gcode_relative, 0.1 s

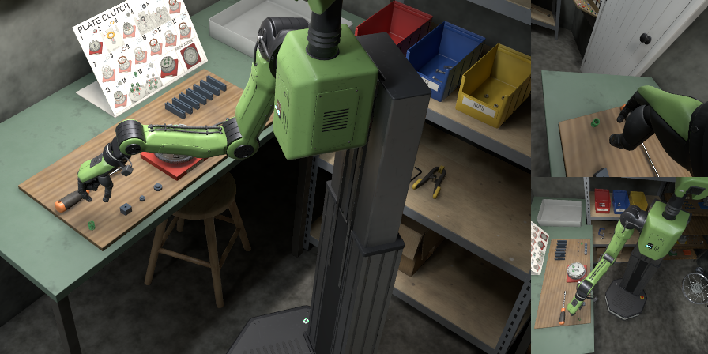R 536 -243 945, -1 0 -100, 96 -28 -1, 14, tips 15 26 125, 15 68 125, 7 43 74, -10 40 66. Base. Camera 561 1164 2317, -24 -69 -69, -96 29 4

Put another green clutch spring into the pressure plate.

G91 G1 X5.8 Y4.5 Z-3.6 A-0.1 B-0.1 C1.1 S14.4
